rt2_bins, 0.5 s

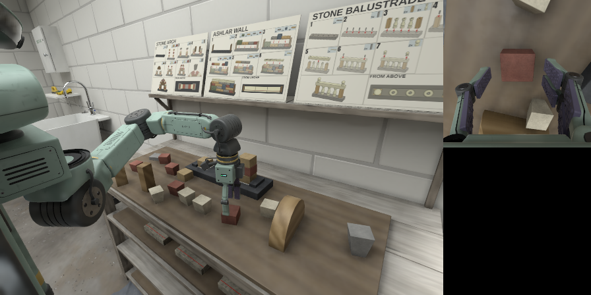R 579 -185 81, 0 1 -100, 93 37 0, 77. Base. Camera 136 -551 498, 70 61 -37, 63 -77 -7

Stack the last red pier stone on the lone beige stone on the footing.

0 129 128 117 128 128 128 109 128 128 128
